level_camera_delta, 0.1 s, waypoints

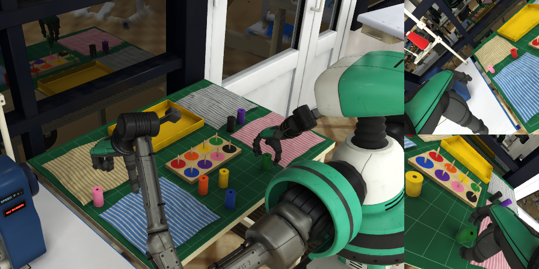R 248 915 1207, 1 100 0, -69 1 72, 57, tips 15 11 125, 24 83 125, 6 83 125, -10 41 66, -21 39 60. L -160 676 808, 0 100 0, 68 0 -73, 96, tips 15 12 123, 23 -106 124, 6 -106 125, -10 -40 66, -21 -39 60. Base. Camera 1764, 2 57 82, 100 -4 0

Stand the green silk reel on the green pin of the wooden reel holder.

R500503500500501501499t500500500i500500500m500500500r500499500l500500500 L500500500500499500500t500500500i500500500m500500500r500500500l501500500 B500501500
